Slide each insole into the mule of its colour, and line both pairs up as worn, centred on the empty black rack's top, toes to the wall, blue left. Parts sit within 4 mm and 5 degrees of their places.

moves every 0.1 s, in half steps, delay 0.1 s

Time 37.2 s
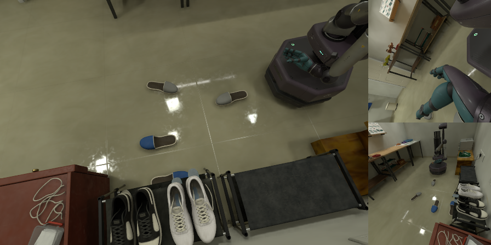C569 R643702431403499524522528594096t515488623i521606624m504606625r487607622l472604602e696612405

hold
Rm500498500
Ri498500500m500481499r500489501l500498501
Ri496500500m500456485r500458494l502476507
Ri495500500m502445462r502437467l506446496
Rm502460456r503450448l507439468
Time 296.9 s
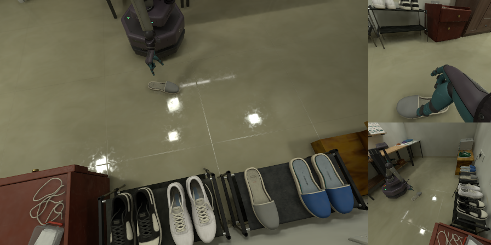C569 R443767462544586472446501416066t515492624i515602625m506544574r490540566l479539559e421639524

R447614498500464502500
R454618497500464502500
R460616497500466502500
R468606498500470502500
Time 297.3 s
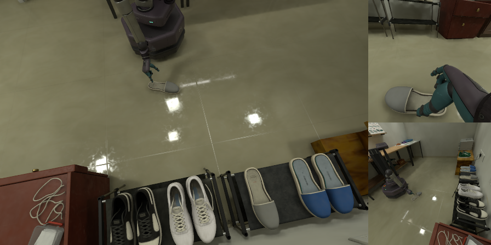C569 R435788462548586483465500406066t515492624i515602625m506544574r490540566l479539559e403657511

R478588498500476502500
R486556499500484500500
R494526499
R498506500
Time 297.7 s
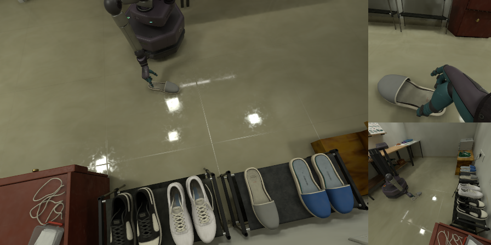C569 R431802462549587489478501402066t515492624i515602625m506544574r490540566l479539559e392673505

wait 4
R500498498
hold
hold
hold
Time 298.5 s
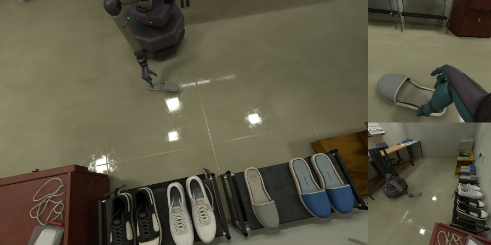C569 R431802462549586490478501402066t515492624i515602625m506544574r490540566l479539559e391674505

hold
R498498500
hold
hold
R500498500
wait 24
R513536506498500502500
R527572509
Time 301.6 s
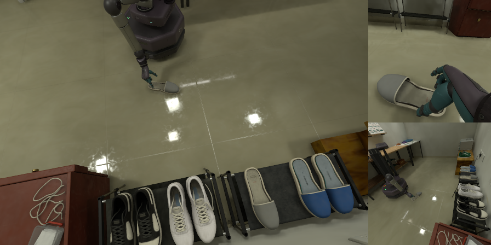C569 R431802462549586490478501402066t515492624i515602625m506544574r490540566l479539559e391674505

R535596509
R532592502
R522574500
R513554498
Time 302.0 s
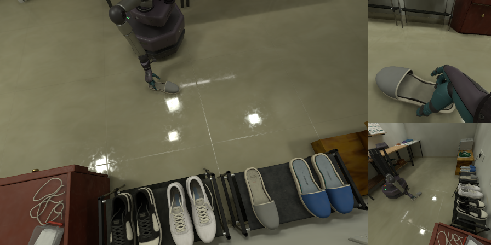C569 R436816463549587489478500402066t515492624i515602625m506544574r490540566l479539559e395687500

R506530499
R502514500
hold
Rt500507501i500493501
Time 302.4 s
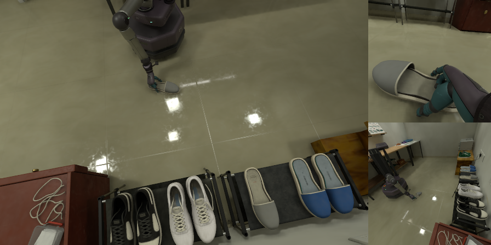C569 R437823462548587488478499402066t515492624i515602625m506544574r490540566l479539559e396694499

Rt500514501i500485501
Rt500514500
Rt500511500i500501500
Rt500502501i500495501
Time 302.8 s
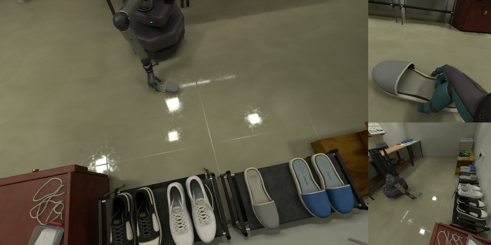C569 R437823462548587488478499402053t515501624i515594625m506544574r490540566l479539559e397695499

Rt500508501i500487501m500500497r500501498l500501498
Rt500514501i500479501r500500497l501500497
Rt501516500m500500497r500500497l501500497
R502498502t501517500i501481500m500500497r500500497l501500498
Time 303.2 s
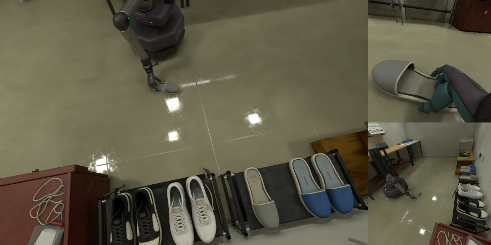C569 R437823462548587488478499402051t515502625i515593626m506544572r490540564l479539557e397695499

R500486502501500496500m500500497r500500497l500500498
R500470502499500494500t500517500m500500497r500500497l500500498
R496440501498500489500m500500497r500500497l500501498e475454514
R493414503496500487500
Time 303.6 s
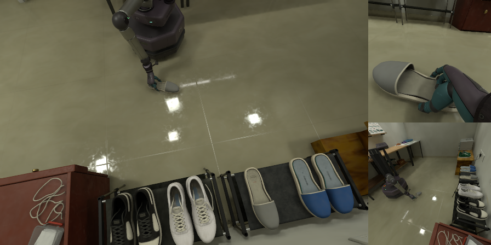C569 R437822463549586489478500402049t515503625i515590626m506544568r490540560l479539554e395693499

R486390501m500500497r500501498l500501498
R481378503499502494500
R482374501500512498500i501484500m500500497r500501498l500501498
R488376498500524498500
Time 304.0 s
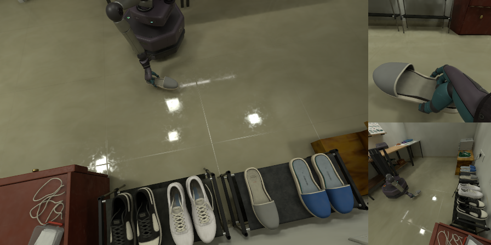C569 R435805463554583487478499403050t515502625i515590626m506544565r490541558l479540552e391679504

R493376493500534498500
R496372487500540498500m500501499r499501499l500501500
R497370483500544500500
R499370482498546500500
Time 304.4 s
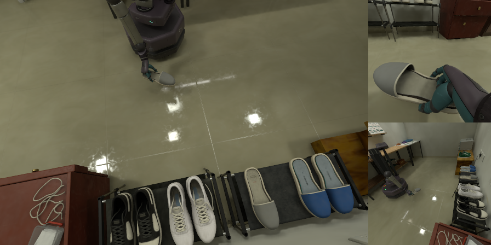C569 R433784461551583478461500408051t514501625i514591625m506544563r490541556l478541551e397658511

R502376480498548500500
R504380480500548500500
R504384478500548500500
R506388477500546500500
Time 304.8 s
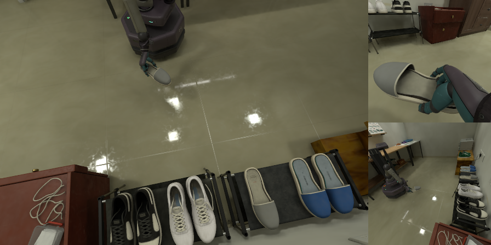C569 R433762457543583465437499422053t514501625i514592625m506545562r490542556l478542551e413639524

R509394475498546500500
R511400476498544500500
R511402474498544500500
R511404474500546498500
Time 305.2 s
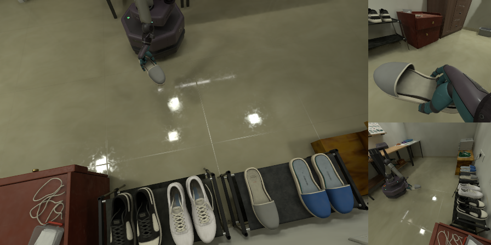C569 R434744453531583454418499442053t514501625i514592625m506545562r490542556l478542551e429628539

R513406476500548498500
R512410478500548498500
R512414478500548498500
R510416477500546498500
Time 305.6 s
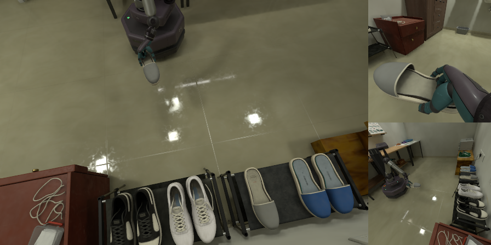C569 R435728448518583447406499467053t514501625i514592625m506545562r490542556l478542551e433625546

R510418479500546500500
R510418479500546500500
R509426483500544500500
R507436485500538500500
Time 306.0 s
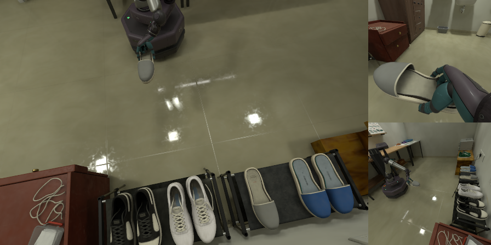C569 R436714444503583445400500494053t514501625i514592625m506545562r490542556l478542551e434625545

R503456492500524500500
R501476496498512500500
hold
hold
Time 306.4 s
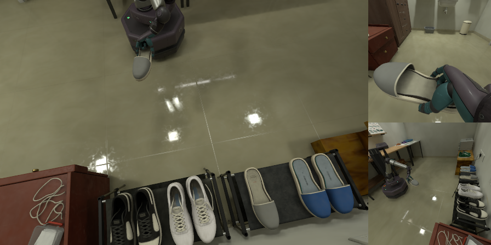C569 R437706442494584446401500511053t514501625i514592625m506545562r490542556l478542551e436627543

Rt503518500r500501500
B502503501
B507510502
B514518505
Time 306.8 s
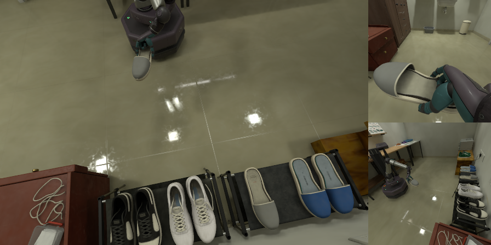C569 R437706442494583445401500511053t515501625i514592625m506545562r490543556l478542551e436627542

B520527507
B525534509
B529540510
B533545512
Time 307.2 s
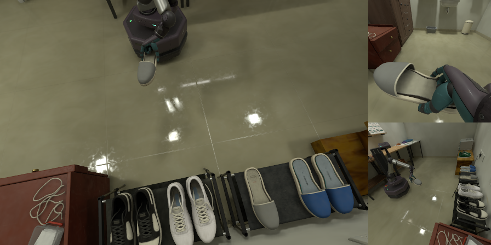C569 R447706431495583445400500510053t515501624i514592625m506545562r490543556l478542551e444627532

B536550513
B539554514
B541556514
Rt501519500 B541556514
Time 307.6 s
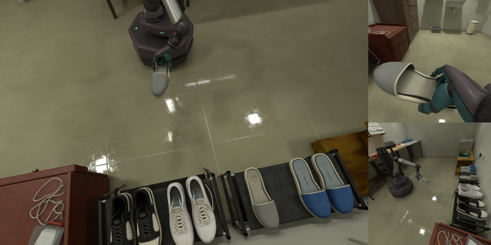C569 R467706411497583445400500506053t515501624i514592625m506545562r490543556l478542551e460627511

B541556514
B539555514
B538552514
B535548513
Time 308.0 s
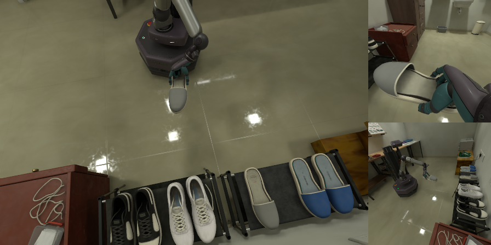C569 R491706388499583445400500502053t515501624i514592625m506545562r490543556l478542551e480627488

B531543511
B527537509
B522529508
B517522506
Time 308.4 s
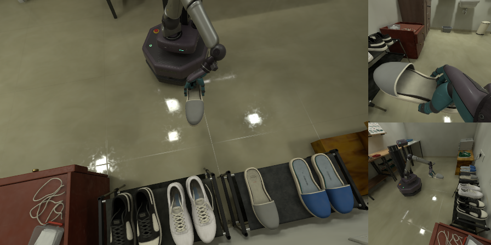C569 R511706371501583445400500498053t515501624i514592625m506545562r490543556l478542551e497627471

B510514504
B505507502
B504504501
B509508502
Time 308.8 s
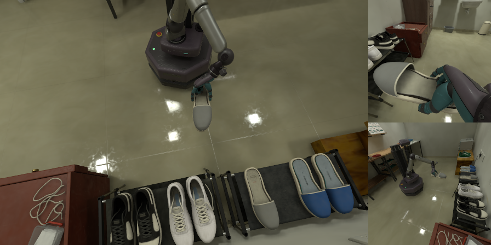C569 R518706365501583445400500497053t515501624i514592625m506545562r490543556l478542551e503627465

B516516505
B524525507
B531531509
B536536511
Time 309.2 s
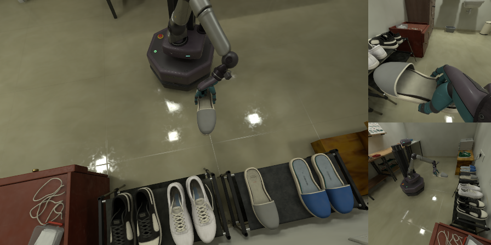C569 R525706359502583445400500496053t515501624i514592625m506545562r490543556l478542551e508627458

B540541513
B544545513
B547548514
B549549515
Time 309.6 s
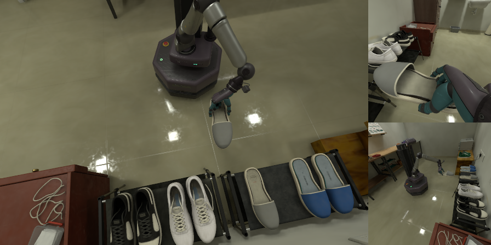C569 R543706340504583445400500492053t515501624i514592625m506545562r490543556l478542551e523627439

B549550515
B548549514
B546548514
B544545514
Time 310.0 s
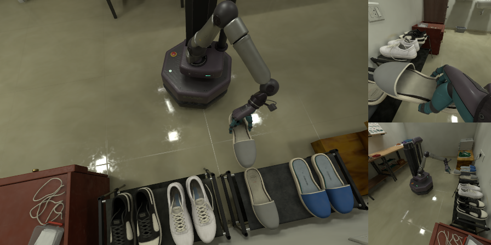C569 R567706318507583445401500488053t515501624i514592625m506545562r490543556l478542551e542627416

B541541513
B536536511
B530530509
B524524507
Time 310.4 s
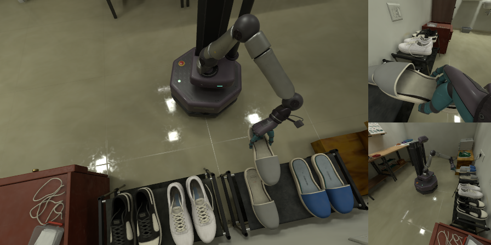C569 R588706300509583445401500484053t515501624i514592625m506545562r490543556l478542551e560627397

B518518505
B511511503
hold
hold
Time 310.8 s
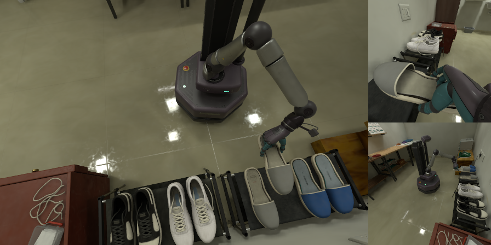C569 R598706292509583446402500483053t515501624i514592625m506545562r490543556l478542551e568627389

R515490472 B500500500
R533484443
R550478416
R556474409500498500500
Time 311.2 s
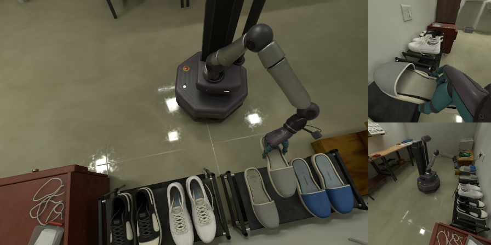C569 R600705288509583446402500483053t515501624i514592625m506545562r490543556l478542551e570629386

R557482403
R553496402
R545514413t500519500
R534522429
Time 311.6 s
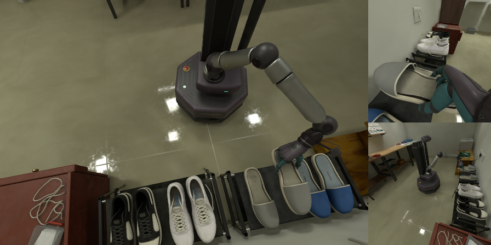C569 R610702272509584447402500482053t515501624i514592625m506545562r490543556l478542551e578640373

R520518457
R508508479
hold
hold
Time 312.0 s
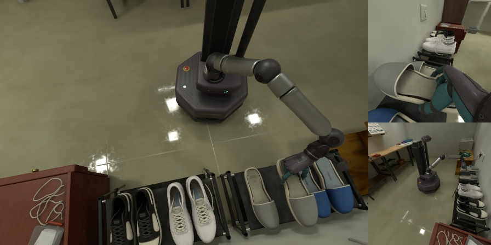C569 R615706262510584446402500482053t514501624i514592625m506545562r490543556l478542551e582650366

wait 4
R499496504
hold
Rt502518501
hold
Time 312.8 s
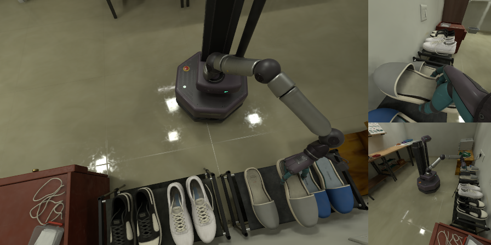C569 R615706262510584446402500482053t514501624i514592625m506545562r490543556l478542551e582650366

hold
Rt503519500
hold
hold
R494534497498500498500
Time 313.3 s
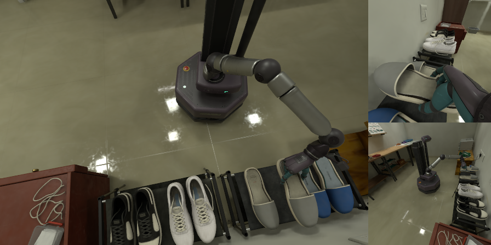C569 R615706262510584446402500482053t514501625i514592625m506545562r490543556l478542551e582650366

R489570492e508518489
R490598490e513528484
R495596493e517532483
R498582498e515530484
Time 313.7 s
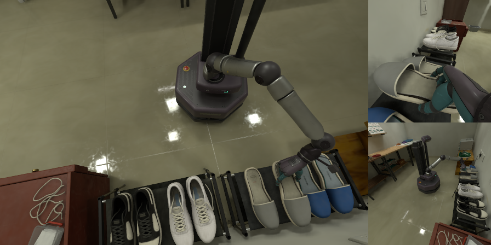C569 R614718261510583446402500482053t515501625i515592625m506545562r490543556l478542551e583652364

R500568502e512524488
R500546502e510518492
R500532502t501514501i501487501
R498516500500500500500t500505500i500496500
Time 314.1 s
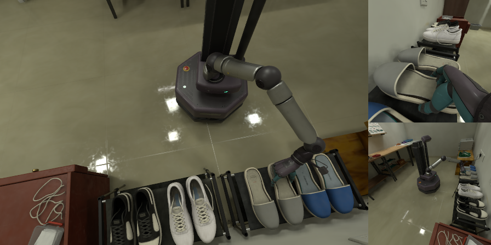C569 R614729261511583446402501482053t515501625i515592625m506545562r490543556l478542551e585657362

Rt500499500i500501500
Rt500497500i500503500
R500498502t500495500i500505500
Rt501493500i501507500m500499505r500499502l501498503
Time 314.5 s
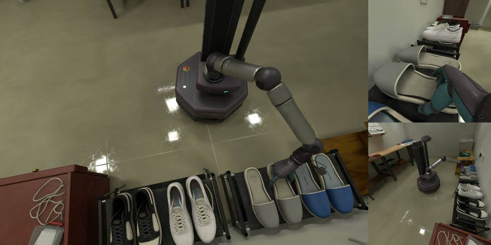C569 R614731261510583446402500482057t514498624i514595625m506545562r490543556l478542551e585658362

R500500502t501496500i501505500m500498507r500498506l500499503
Rm500499508r500499504l500499504
R498496502i500499500m500500506r500499503l500499502
R498480502m500500505r500500504l500499502
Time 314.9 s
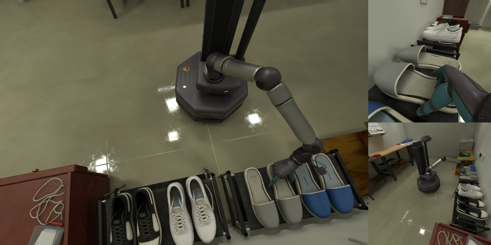C569 R614731261510583446402500482064t515493624i515601625m506543570r490541561l478541555e585658362

R498456502m500500503r500500505l501498505
R498424512r500500503l501499503
R496400524r500500502
R493386537l500501501
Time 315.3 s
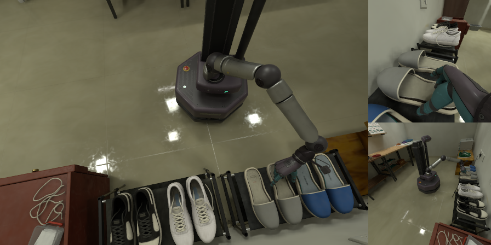C569 R613723262511583446402501482064t515493624i515600625m506543574r490541565l479539559e584655363

R490388543e477438545
R492420533l500500501
hold
hold
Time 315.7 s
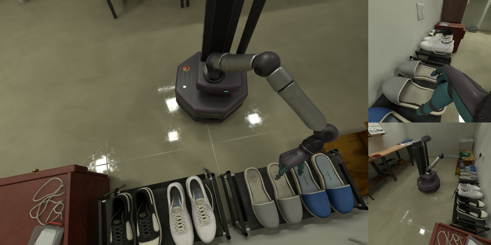C569 R612706268511583446402501482064t515493624i515600625m506543574r490541566l478539560e580645370

hold
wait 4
R492482533
R486468566
R480452598
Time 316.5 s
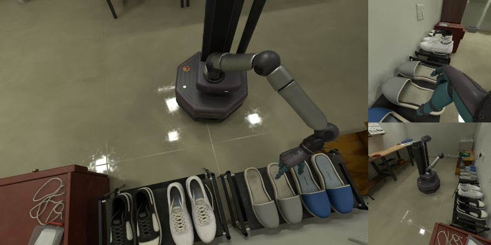C569 R612706269510584446402500482064t515493624i515600625m506543574r490541566l478539560e579643371

R478450608
R477450614
R477450612
R479454602
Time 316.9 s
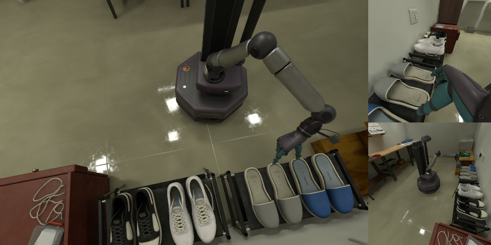C569 R608698286511583445402501482064t515493624i515600625m506543574r490541566l478539560e572631384

R480462584
R488476555
hold
hold
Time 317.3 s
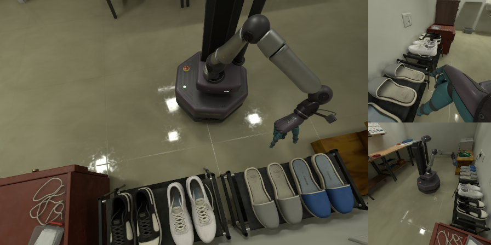C569 R605691301511583446402501482064t515493624i515600625m506543574r490541566l478539560e565624394

hold
R500498500
Re508500503
hold
hold
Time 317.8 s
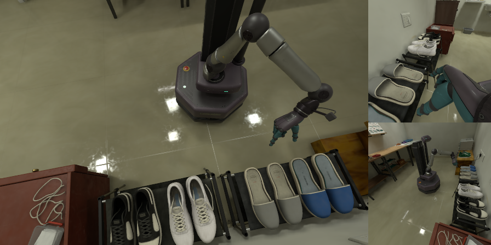C569 R605691302510583446402501482064t515493624i515600625m506543574r490541566l478539560e565623395

hold
hold
hold
hold
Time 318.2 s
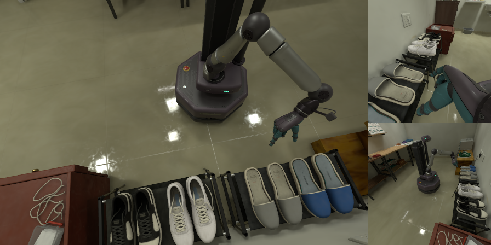C569 R605691302511583446402501482064t515493624i515600625m506543574r490541566l478539560e566623396

hold
hold
hold
hold
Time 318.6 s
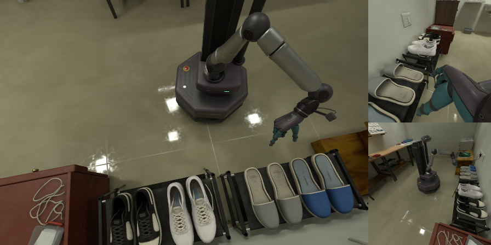C569 R605691302510583446402501482064t515493624i515600625m506543574r490541566l478539560e566623396

done
